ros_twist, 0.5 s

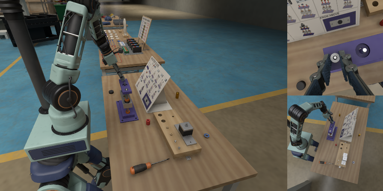R 313 390 231, 41 -2 -91, -1 -100 2, 20. Base. Camera 194 -592 699, 22 82 -53, 96 -26 0

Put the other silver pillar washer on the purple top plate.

twist: {linear: {x: 0.000, y: 0.000, z: 0.000}, angular: {x: 0.00, y: 0.00, z: 0.00}}
gripper: {position: 0.032}
cmd_vel: {linear: {x: 0.000, y: 0.000}, angular: {z: 0.000}}
